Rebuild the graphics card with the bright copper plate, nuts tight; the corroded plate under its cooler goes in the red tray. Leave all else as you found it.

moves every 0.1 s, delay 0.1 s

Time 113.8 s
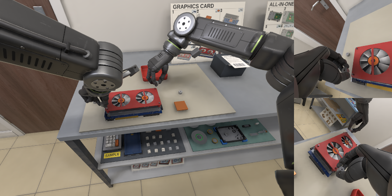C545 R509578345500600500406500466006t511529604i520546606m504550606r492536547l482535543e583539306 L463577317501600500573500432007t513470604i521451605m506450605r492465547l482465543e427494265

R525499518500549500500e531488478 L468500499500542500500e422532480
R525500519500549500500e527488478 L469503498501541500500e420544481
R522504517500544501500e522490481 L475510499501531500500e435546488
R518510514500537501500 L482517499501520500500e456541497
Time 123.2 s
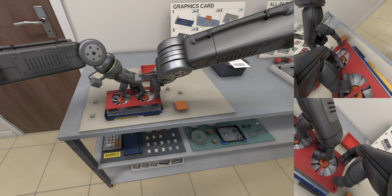C545 R507579333500600500484500599038t513514605i520565605m505565605r492534555l482533550e581511293 L487584330504600500401504484008t514478591i515451592m505463556r492467551l482467546e404538284

R500492499 L500491499t500499499m500500501
R500492499 L500490499
R502489499 L500490499r499499500
R505484500 L500490499500500502500e504491500
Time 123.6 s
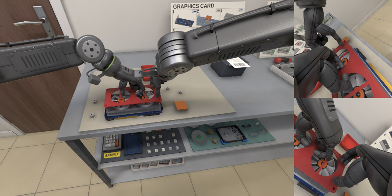C545 R507576333500600500484500599038t513514605i520564606m505565605r492534555l482533550e581510292 L487581330505600500401505484008t514478590i515451592m505463556r492466550l482466545e403537284

R508480500 L500490499500500503500
R510478501 L501490499500500504500
R509481500 L501492499500500504500
R506488500
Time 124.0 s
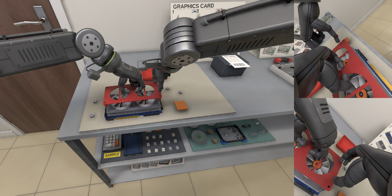C545 R509570333500600500484500599038t513514605i520564606m505565605r492534555l482533550e584509290 L487578330502600500401502484008t514478591i515451592m505463557r491465550l482466545e404534284

hold
hold
hold
hold
R498501499499500501500 L492499511500499500500
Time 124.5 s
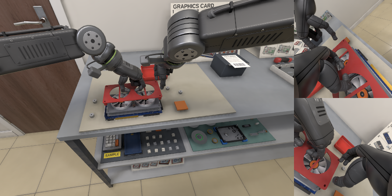C545 R510568333500600500484500599038t513514605i520564606m505565605r492534555l482533550e586509289 L487577330500600500401500484008t514478591i515451592m505463557r491465550l482466545e405533284

R495502499499499502500 L483499525500498500500
R493504499498499503500e497501503 L475499537500497501500
R492505499498498503500e497501504 L471500543501497501500
R493505499497498503500 L470499545501497501500
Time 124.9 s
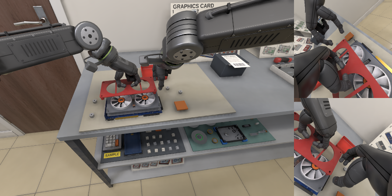C545 R509569333498600498483501599038t513514605i520564606m505565605r492534555l482533550e585509289 L482577339500600500402500482008t514478591i515451592m505463557r491465550l482466545e406535285

R493505498497498504500 L469500546501497501500
R493506498497498504500 L469500547501497501500e519508513
R492506498498498504500 L470501546501497501500e523508514
R492505499498498504500 L474503540502497501500e523508514
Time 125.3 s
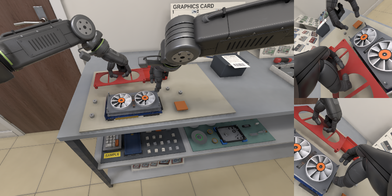C545 R506571333494600495481504598038t513514605i520564606m505565605r492534555l482533550e585510290 L472577354499600500402499479008t514478591i515451592m505463557r491465550l482466545e410539288

R492505498498498504500 L478509533e522510513
R492505498497498504500 L485520522
R492506498497497504500 L491529513
R492506499497497503500 L496535505
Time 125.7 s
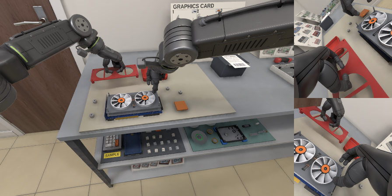C545 R503573333490599492479506598038t513514605i520564606m505565605r492534555l482533550e585512292 L465581364499600501403499477008t514478591i515451592m505463557r491465550l482466545e416541292

R492506499497498503500 L498533502
R492506499498498504500 L499527499
R493505499498498504500 L500519499
R493505498498498504500 L500511499t500499500i500501500
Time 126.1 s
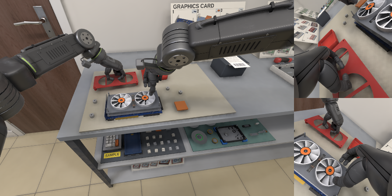C545 R501575333487598489476508597038t513514605i520564606m505565605r492534555l482533550e584514294 L465592365498600501403499477008t514478591i515451592m505463557r491465550l482466545e416547293

R492505498497498504500 Lt500501500i500499500
R492505498497498504500 Lt500502500i500498500
R492505499498498503500 Lt500503500i500498500
R495504499498498502500 Lt500503500i500497500
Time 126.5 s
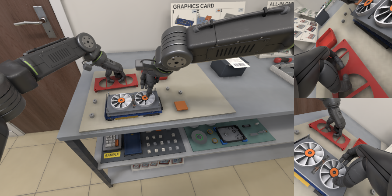C545 R498577332483597485473510596038t513514605i520564606m505565605r492534555l482533550e584516295 L465594365498600501403499477010t514479591i515450592m505463557r491465550l482466545e416549293

R497502499 Lt499506500i499493500m500500501r500500501l500500501
Lt499507500i498488500m500500503r500501502l500501502
R500500499500500501500 Lt499504500m500500504r500501503
Lt500500499m500500504r500501503l501501502
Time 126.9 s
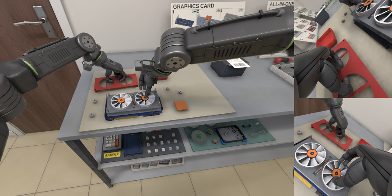C545 R497578332482597484472511595038t513514605i520564606m505565605r492534555l482533550e583517296 L465594365498600501403498477021t513486591i514441592m505463558r491466551l482467546e416549293

Lt500497500m500500503l501501502
R500499499 Lr500500502l500500501
L500490498l500500501
L500475498l500500501
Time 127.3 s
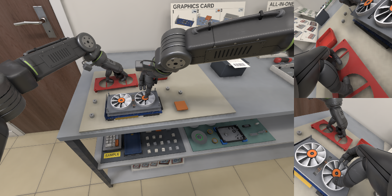C545 R497578332481597484472511595038t513514605i520564606m505565605r492534555l482533550e584517296 L465594365498600501403498477021t513484591i513437592m505463562r491467554l482468548e416549293

L500462498r500500501e505479499
L501457496l500500501e505477499
L502461490499492499500
L505471481496480498500
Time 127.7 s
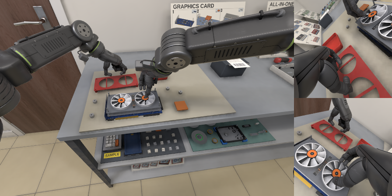C545 R497578332481597484472510595038t513514605i520564606m505565605r492534555l482533550e584517296 L465583365498600502403499477021t513484591i513437592m505463562r492467555l482468550e416544292

L507482469494466496500
L510491458492455495500e461468467
L513496450491448494500e466458462
L514498446490445492500e479449462
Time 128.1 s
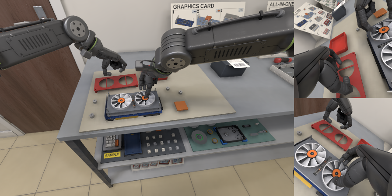C545 R497578332481597484472511595038t513514605i520564606m505565605r492534555l482533550e584517296 L467577355501600495418499442021t513484591i513437592m505463562r492467555l482468550e407535285

L515499444490444492500
L515500443490443491500
L513501448490447492500
L510503458492456494500e511470484
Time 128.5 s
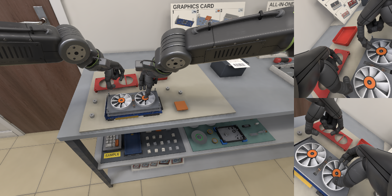C545 R497578332481597484472511595038t513514605i520564606m505565605r492534555l482533550e584517296 L472577338515598490468495405021t513484591i513437592m505463562r492467555l482468550e402518273

L507503471494469496500e508485493
L504502484
L502501493498492499500
hold
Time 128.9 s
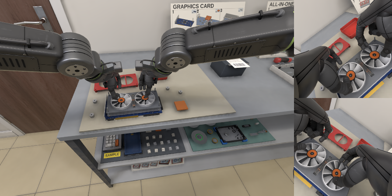C545 R497578332481597484472511595038t513514605i520564606m505565605r492534555l482533550e584517296 L475578329523597491500490400021t513484591i513437592m505463562r492467555l482468550e405509269

L500500498
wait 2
Lt500504503i500494502m500499504r500500501
Lt501516510i500479505m499491519r500498513l501501504
Lt501530509i502463501m498462534r497478536l499494525
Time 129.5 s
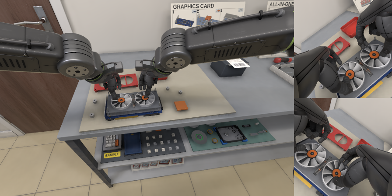C545 R497578332481597484472510595038t513514605i520564606m505565605r492534555l482533550e584517296 L475578329523597490501489401022t513484591i513436592m505463563r492467555l482468550e405509269

Lt500540498i504463496m498434526r497444538l495465538
Lt497534489i504475494m499435509r498431522l491433521
Lt498520488i503487494r500446501l492433496
Lt499507493m500483494r502475493l498460485
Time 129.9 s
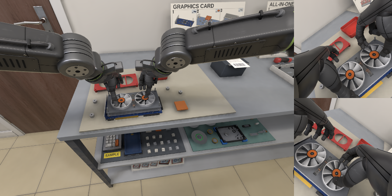C545 R497578332481597484472510595038t513514605i520564606m505565605r492534555l482533550e584517296 L475578329523597490501489401081t513524596i516396592m503406597r488420598l476438589e405509269

Lr501487493l500486487
Ri500501500 Li500499500l500495494
Rt499495500i500508499m500503500r500500501 Ll500497496
Rt499480499i500523496m500515499r499501513l501499506 Ll500499499
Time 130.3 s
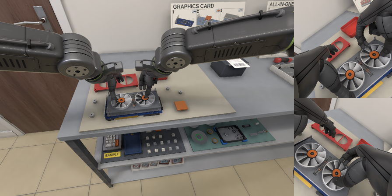C545 R497578332481597484472510595038t513514605i520564606m505565605r492534555l482533550e584517296 L475578329523597490501489401081t512531589i518390589m503389591r490391589l474396572e405509269

Rt499465493i499535490m499529495r497520535l499505524 Ll500499500
Rt500462486i498533488m498536490r495554539l495533538
Rt498473486i498525487m498531488r497570522l491567520
Rt501486490r500559499l491564501
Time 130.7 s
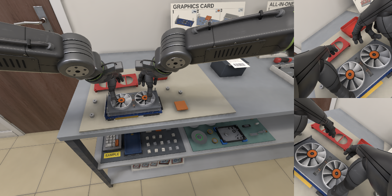C545 R497578332481597484472510595080t512483600i519597598m505591601r489550590l481537574e584517296 L475578329523597490501489401081t512531589i518390590m503389591r490389588l474395570e405509269

Rm500510494r502531490l497540484
Rt501497497m500504497r502513493l501513489
R500501499t500502502i500498502m500496503r501499502l503496503 L500500499t500498503i500503503m500504503r500503502l501503503
R500505499t500509507i500492507m500489508r500490508 L500505499t500492507i500509507m500510507r500508507l502505505
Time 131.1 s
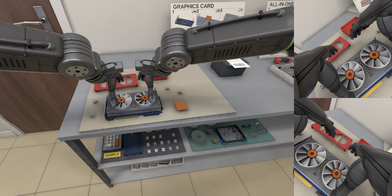C545 R497578332481597484472510595080t513469590i518610590m504610592r489609589l474600576e584517296 L475578329523597490501489401081t512531589i518390590m503389591r490389588l474396571e405509269

R500511499t500511509i500489509m500488509r500488509 L501511499t500489509i500513509m500513509r500512509l502505505
R501515499t500510507i500490508m500495504r500495504 L501515500t500493506i500502501m500501500r500506505l501502502
R501517499i500494504m500496502r500497502e497504504 L501517500t500498501i500501500m500499499r500504503l500501501
R501516499t500499499 L501516500t500503497i500503502m500503502r500503502l500502501
